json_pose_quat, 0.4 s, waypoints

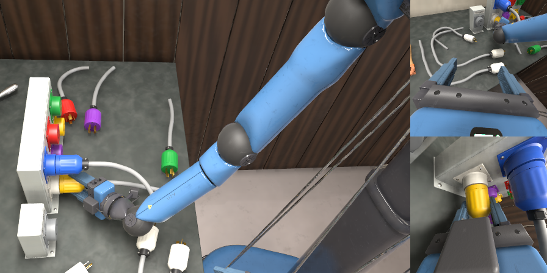R 599 -358 867, 55 -80 -24, -7 -33 94, 49. L 386 55 990, 61 -62 -50, -74 -67 -7, 94. Base. Camera 635 278 1909, -33 -53 -78, -93 34 16
{"right": {"position": [0.599, -0.358, 0.867], "rotation": [0.562, 0.776, 0.136, 0.254], "gripper": 0.049}, "left": {"position": [0.386, 0.055, 0.990], "rotation": [0.173, 0.785, -0.366, 0.469], "gripper": 0.094}, "base": [0.000, 0.000, 0.000]}

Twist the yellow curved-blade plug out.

{"right": {"position": [0.598, -0.358, 0.867], "rotation": [0.549, 0.785, 0.132, 0.256], "gripper": 0.064}}
